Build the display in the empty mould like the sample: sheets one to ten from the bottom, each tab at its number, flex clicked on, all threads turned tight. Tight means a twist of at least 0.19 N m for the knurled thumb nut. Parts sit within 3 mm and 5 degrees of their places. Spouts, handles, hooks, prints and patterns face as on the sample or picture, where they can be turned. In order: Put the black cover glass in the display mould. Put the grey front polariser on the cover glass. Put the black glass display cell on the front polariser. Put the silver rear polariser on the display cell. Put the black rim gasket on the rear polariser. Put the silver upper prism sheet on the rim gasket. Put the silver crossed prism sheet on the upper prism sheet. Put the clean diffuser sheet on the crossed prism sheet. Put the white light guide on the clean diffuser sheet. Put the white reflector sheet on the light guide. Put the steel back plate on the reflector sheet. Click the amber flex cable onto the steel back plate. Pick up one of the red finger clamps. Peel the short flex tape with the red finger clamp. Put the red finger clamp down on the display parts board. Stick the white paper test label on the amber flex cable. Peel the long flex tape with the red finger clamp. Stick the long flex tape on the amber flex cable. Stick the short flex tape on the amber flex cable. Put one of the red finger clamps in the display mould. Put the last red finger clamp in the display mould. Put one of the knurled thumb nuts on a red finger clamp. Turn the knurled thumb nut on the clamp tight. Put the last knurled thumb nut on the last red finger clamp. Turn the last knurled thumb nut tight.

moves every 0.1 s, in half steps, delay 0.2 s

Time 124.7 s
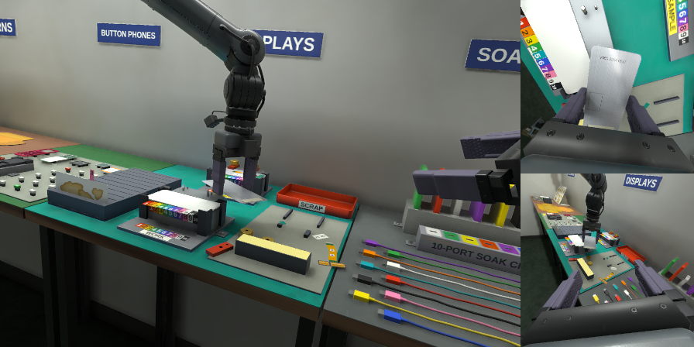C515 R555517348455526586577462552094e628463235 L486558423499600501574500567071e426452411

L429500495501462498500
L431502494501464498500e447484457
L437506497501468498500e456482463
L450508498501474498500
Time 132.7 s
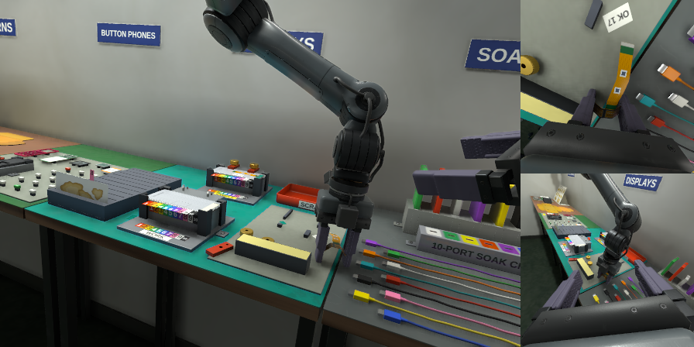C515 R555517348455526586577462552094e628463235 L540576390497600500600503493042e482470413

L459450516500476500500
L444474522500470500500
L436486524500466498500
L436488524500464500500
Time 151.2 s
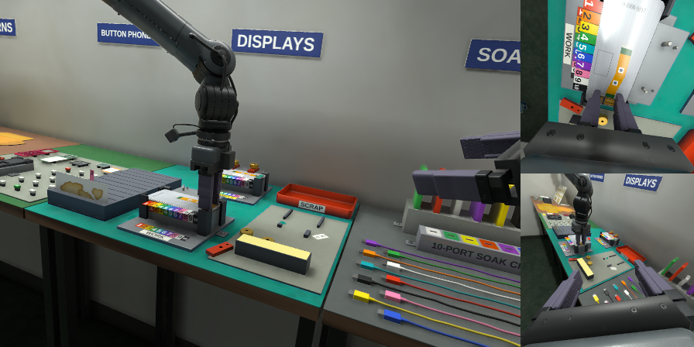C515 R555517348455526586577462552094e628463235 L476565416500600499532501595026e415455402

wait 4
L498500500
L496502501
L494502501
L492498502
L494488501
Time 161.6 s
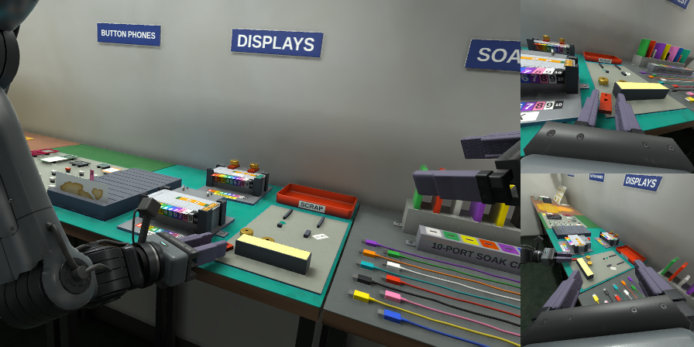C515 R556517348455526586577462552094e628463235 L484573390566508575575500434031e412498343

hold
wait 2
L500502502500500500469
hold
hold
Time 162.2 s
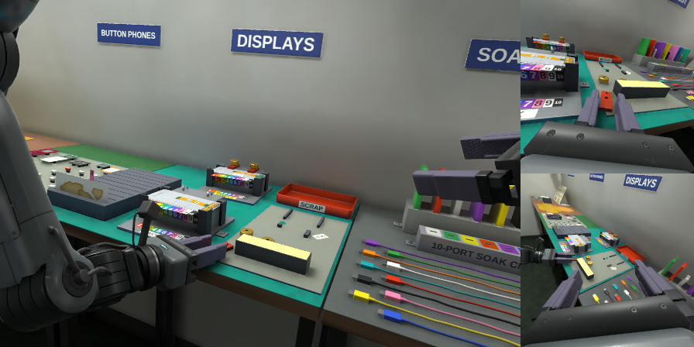C515 R555517348455526586577462552094e628463235 L484574391566508575575500434031e413499342

hold
hold
hold
hold
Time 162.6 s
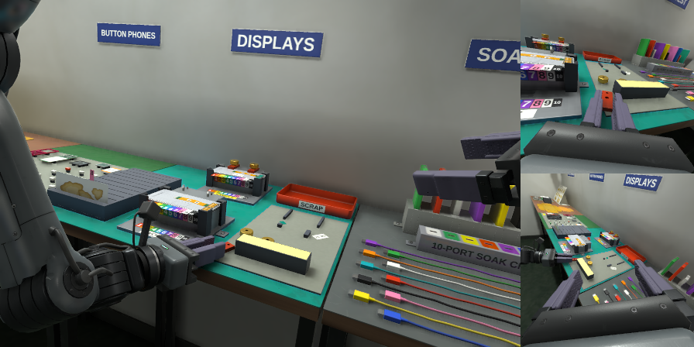C515 R555517348455526586577462552094e628463235 L484574391566508575575500434020e413499342

hold
L501486504487498505500
L504468507475498508500
L509460520469500508500
L522464530465502508500
L531468536463502509500
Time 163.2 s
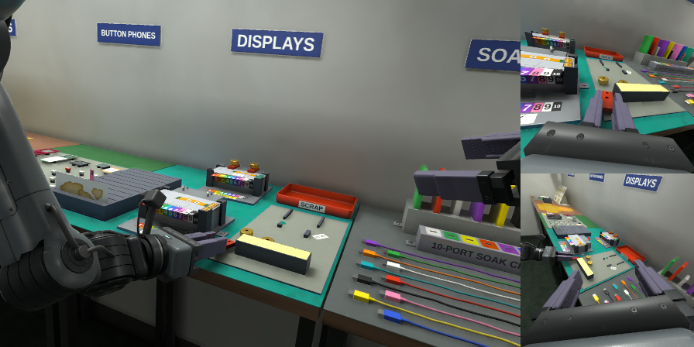C515 R555517348455526586577462552094e628463235 L485571391565517574576496435020e407493346

L532472540463500509500
L532476540463500509500
L532480538463500507500
L531484536463498507500
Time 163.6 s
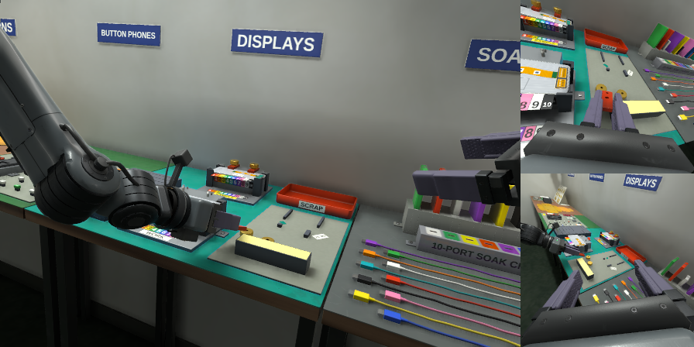C515 R555517348455526586577462552094e628463235 L491564399563541566577483438020e398479357

L531488536463496509500
L529494534465488510500
L525498535470482511500
L526498533472480511500
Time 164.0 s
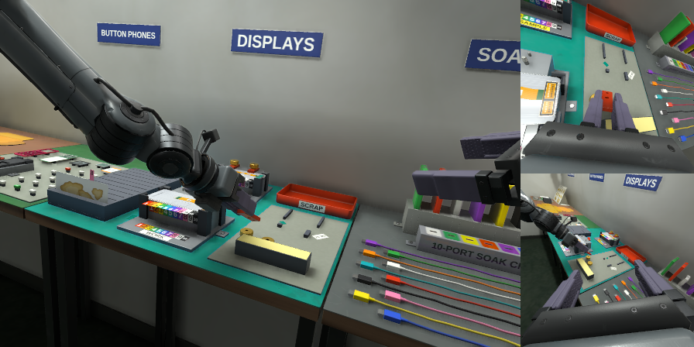C515 R555517348455526586577462552094e628463235 L498560407559562553579471446020e396472366

L526500533470478513500
L526502531470478513500
L526504531470478511500
L524506529470478511500
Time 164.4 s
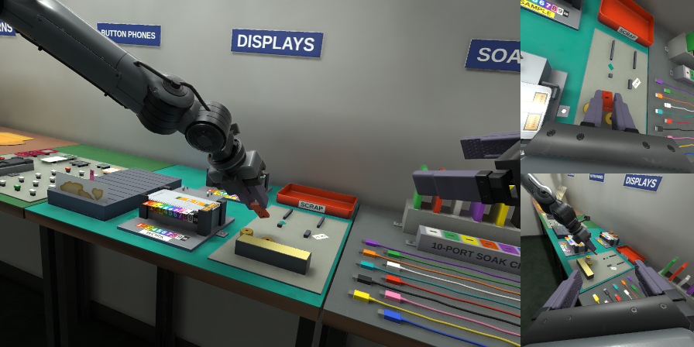C515 R555517348455526586577462552094e628463235 L503560415545577545589468466020e401474373

L524506529470480513500
L525506529470480513500
L525506527470478511500
L525506527468478512500
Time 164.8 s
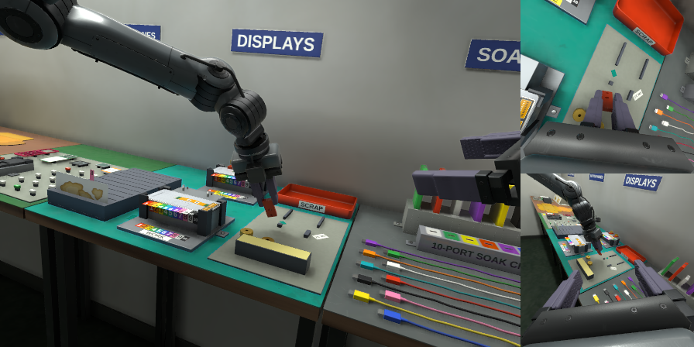C515 R555517348455526586577462552094e628463235 L509561422531589533595471488020e413481383

L525506525468478514500
L526504524470478513500e592500558
L526506524470478513500e585478564
L525506525470478513500e582466560
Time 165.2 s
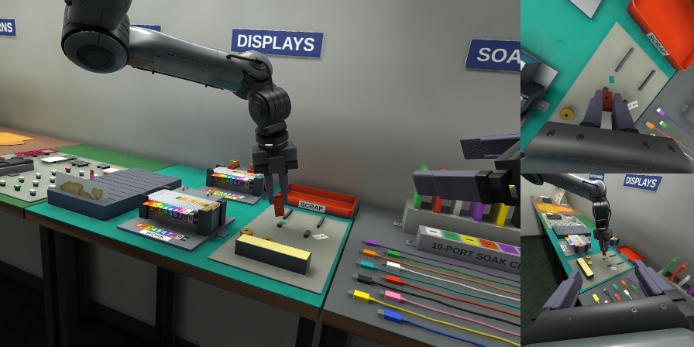C515 R555517348456526586577462552094e628463235 L514562428519597515597480510020e431487394

L521508520472480511500e578464551
L513516509474482510500e562472536
L503522503480484509500e549482523
L500514500489492505500e525490510
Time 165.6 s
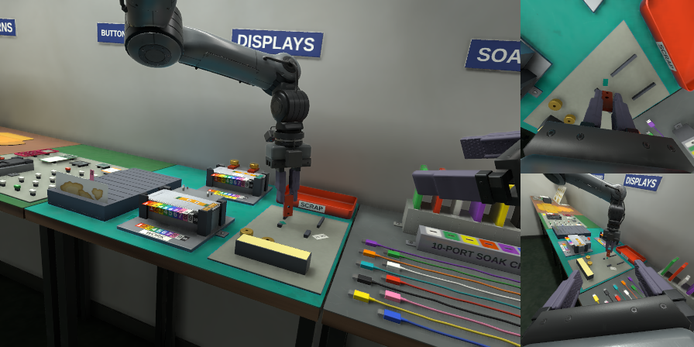C515 R555517348456526586577462552094e628463235 L520563433510600498596491527020e450481406

hold
L500502500500500500500
hold
L500500500
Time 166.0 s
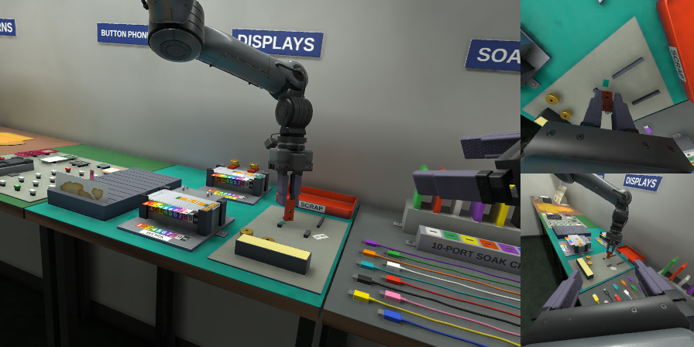C515 R555517348455526586577462552094e628463235 L521566434505599486593500536020e456478410

hold
hold
L500508498
L500518498499500502500e511496503
L501518498e512492507
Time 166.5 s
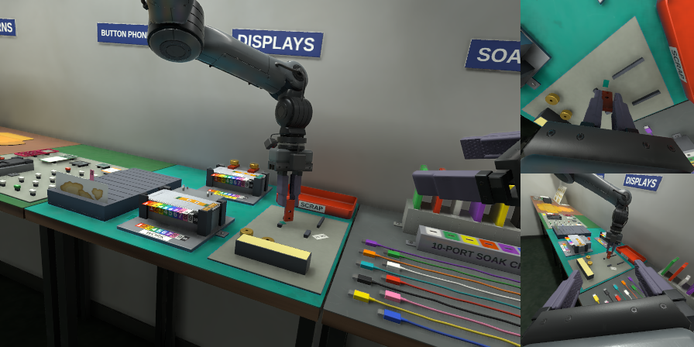C515 R555517348455526586577462552094e628463235 L521566434505599486593500536020e456478410

L502510501e508492506
L499506502e503492505
L497504505e501492506
L495504505e502492508
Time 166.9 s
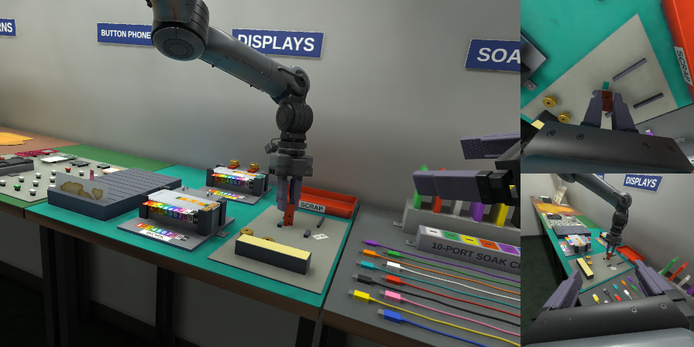C515 R555517348455526586577462552094e628463235 L521569434504599485593501536020e458477411

L495504505e501492506
L495504505e501492506
L496504507e501492506
L494504508
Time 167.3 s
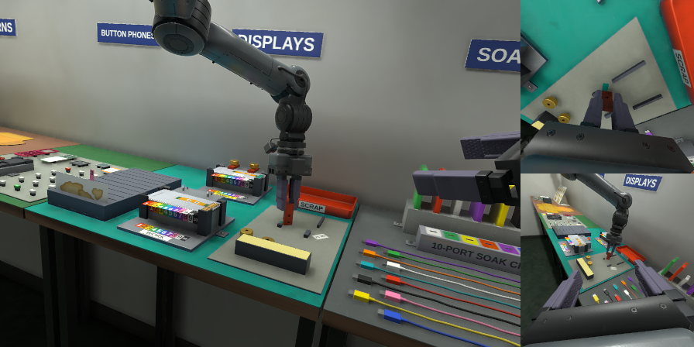C515 R555517348455526586577462552094e628463235 L521569435505599485593501536020e458475412

hold
hold
L498504500
hold
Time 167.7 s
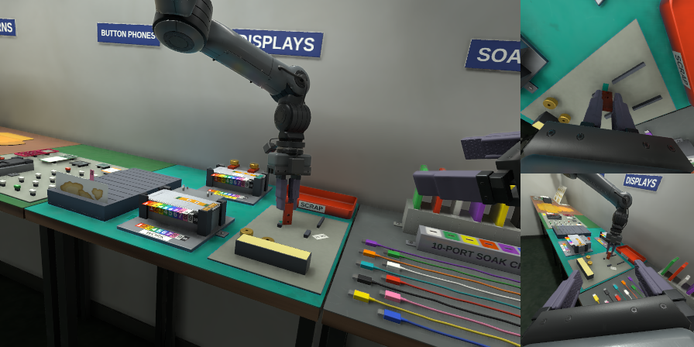C515 R555517348455526586577462552094e628463235 L520569436505599485593501536020e458474413

hold
L496504501500488502500
L495502503500478502500
L493502504500476500500
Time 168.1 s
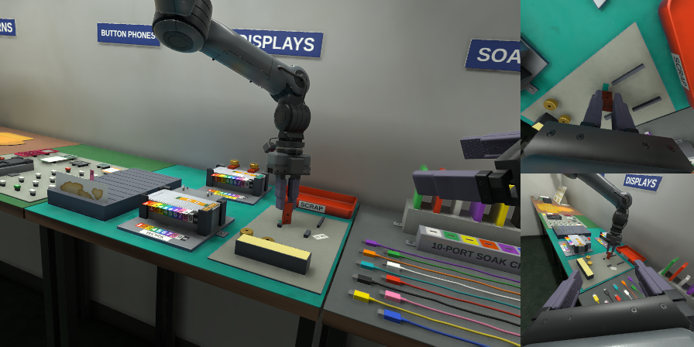C515 R555517348455526586577462552094e628463235 L520569436504599485593501537020e458473413

L494502501500478500500
L494502501500478500500
L494502501500478502500
L495502503500476502500
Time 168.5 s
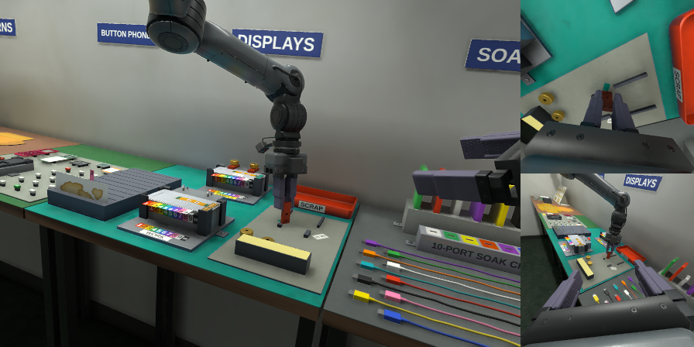C515 R555517348455526586577462552094e628463235 L519569437507599486585501553020e456474412

L495502503500476500500
L492502502500476500500
L492502502500476500500
L494502501500476500500
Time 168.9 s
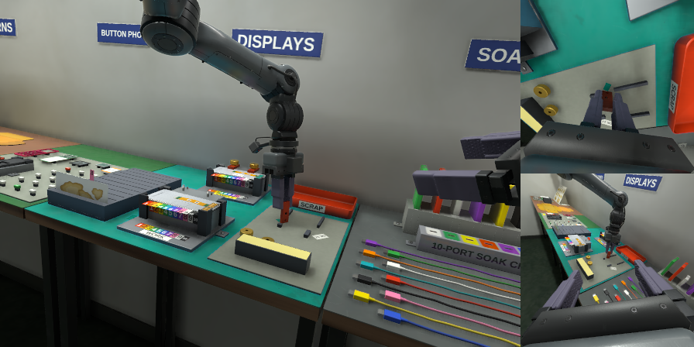C515 R555517348455526586577462552094e628463235 L518569437509599488574502567020e453475411

L494502501500476502500
L494502501500476502500
L494502501500476500500
L492502502500478500500
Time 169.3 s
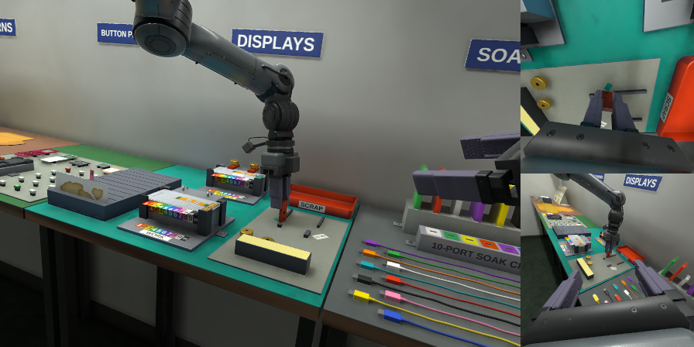C515 R555517348455526586577462552094e628463235 L516569438511599490561502579020e450477410

L492502500500478500500
L494502499500478500500
L494502499500482502500
L485502506500488502500
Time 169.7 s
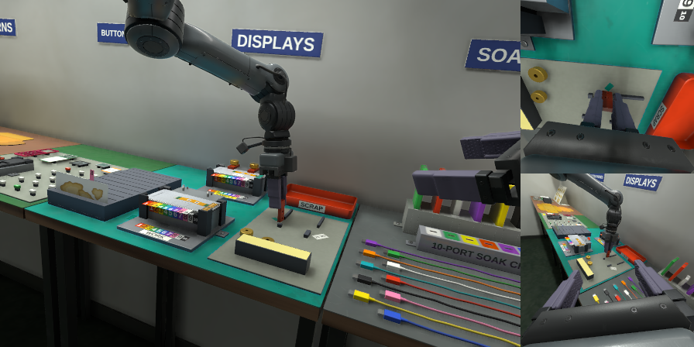C515 R555517348455526586577462552094e628463235 L515569438513599492546501589020e447478408

L476502510
L472502511500498500500
L472502511
L475502508
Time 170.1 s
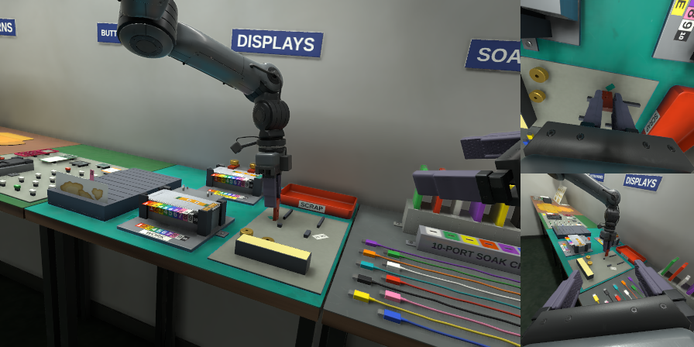C515 R555517348455526586577462552094e628463235 L511569440513599493539501592020e444478407

L479502507
L485502506
L490502502
L494502501
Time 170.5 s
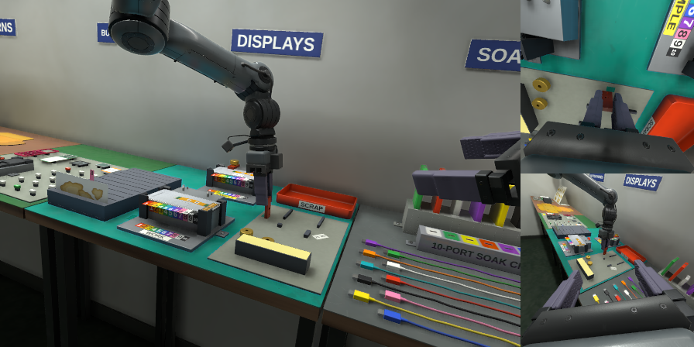C515 R555517348455526586577462552094e628463235 L507569442514599493539501592020e441477407

hold
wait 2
L496502501
L492502502
L490502502
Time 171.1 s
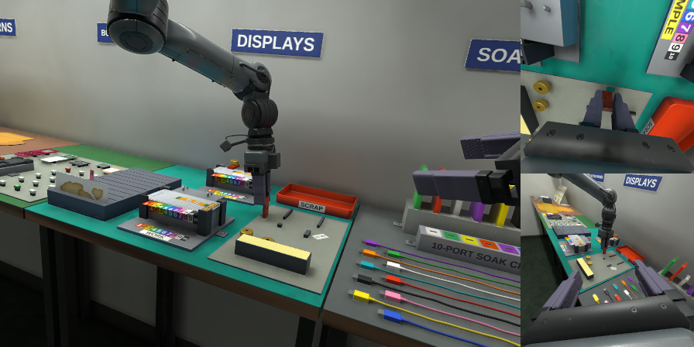C515 R555517348455526586577462552094e628463235 L506569442514599493539501592020e440477406

L492502502
L496502501
L496502501
hold
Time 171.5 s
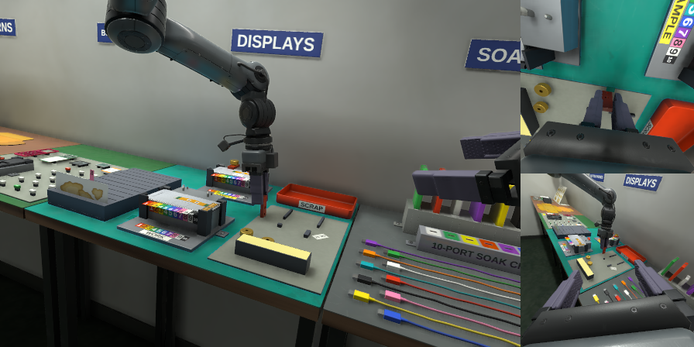C515 R555517348455526586577462552094e628463235 L504569442513599493539501592020e440476406

hold
L501500498
L505496497
L507486496
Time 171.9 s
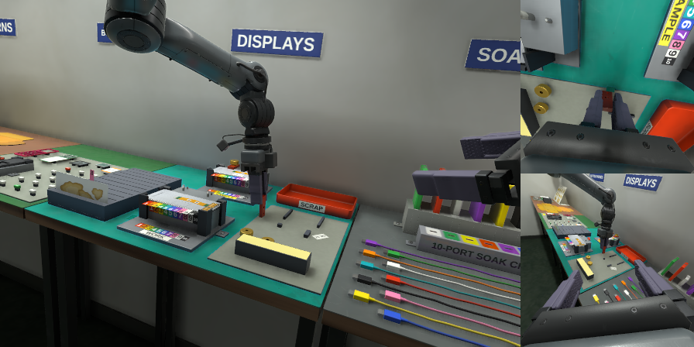C515 R555517348455526586577462552094e628463235 L504569443513599493539501592020e439476406

L508480498
L504486501
hold
hold
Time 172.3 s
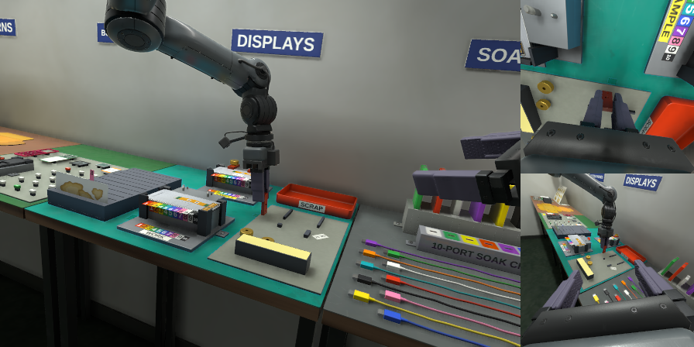C515 R555517348455526586577462552094e628463235 L505567442513599493539501592020e439476407

hold
hold
L495502520505500503500
L491504539508500506500
L492510543507500504500
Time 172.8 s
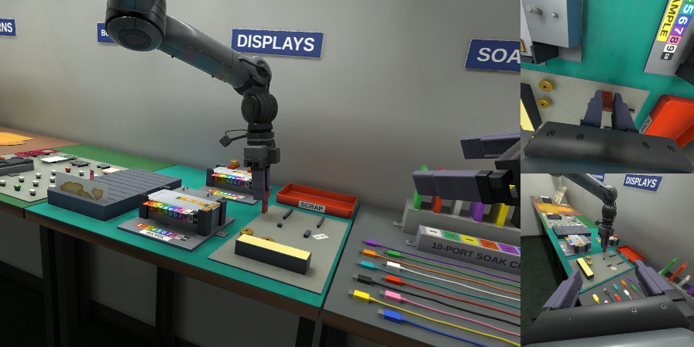C515 R555517348455526586577462552094e628463235 L505566443513599493539501592020e439475407

L492516535507500504500
L494518518
L499514504
L500508498
